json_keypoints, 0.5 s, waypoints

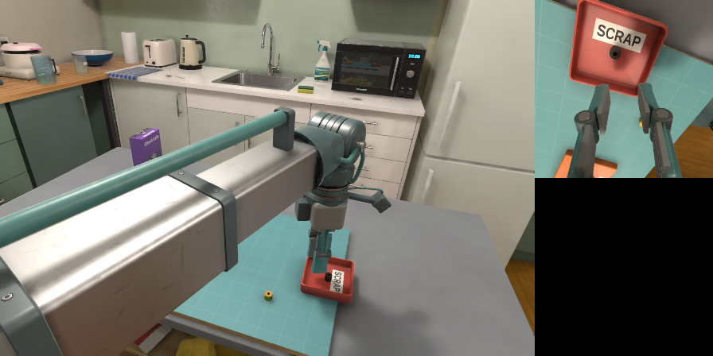R 721 -251 874, 0 0 -100, -92 -38 0, 29. Camera 258 -292 1271, 85 26 -47, 31 -95 4
{"arm": {"points": [720.5, -251.0, 993.6, 743.6, -241.6, 873.7, 698.4, -260.5, 873.5]}}

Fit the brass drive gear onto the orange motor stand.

{"arm": {"points": [661.1, -183.1, 975.2, 684.1, -173.7, 855.3, 638.9, -192.5, 855.1]}}
